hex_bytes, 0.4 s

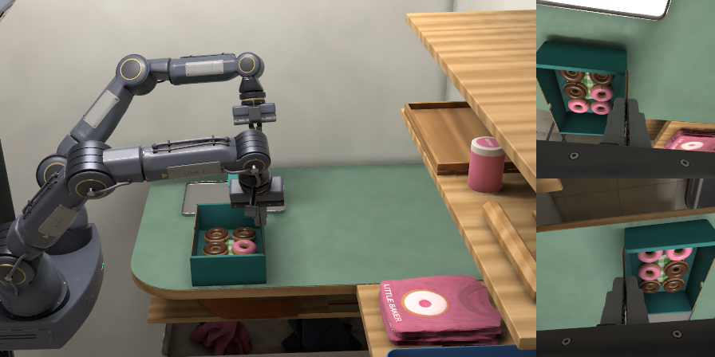R -35 796 1431, 5 91 42, -100 4 2, 2. L -46 796 1801, 7 90 -42, 100 -4 8, 2. Base. Camera 1000, -1 44 90, 100 2 0

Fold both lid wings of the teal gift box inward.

7E98E0807979800AF6FF67F371C80E6888004E6FFD800800800
